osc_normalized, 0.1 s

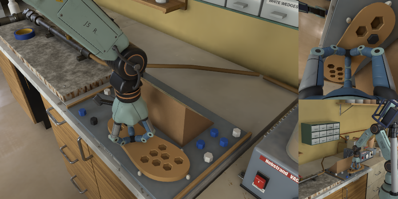R 390 -129 31, 0 0 -100, 97 -25 0, 14, tips 0 -16 133, 12 7 132, -14 7 133. Base. Camera 17 -454 554, 64 46 -62, 57 -82 -2

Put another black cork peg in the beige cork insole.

[0.003, 0.006, 0.000, 0.000, 0.000, 0.000, 0.79, 0.000, -0.013, 0.007, 0.013, 0.012, 0.006, -0.019, 0.012, 0.006, 0.000, 0.000, 0.000]
